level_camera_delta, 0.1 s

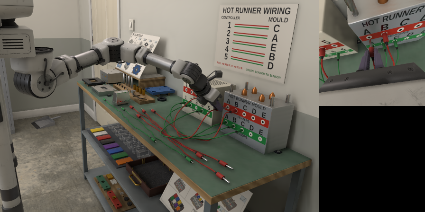R 259 372 1098, 60 71 36, 51 1 -86, 13. Base. Camera 505, 1 32 95, 100 -3 0

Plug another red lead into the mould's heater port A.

R505500504500500500487
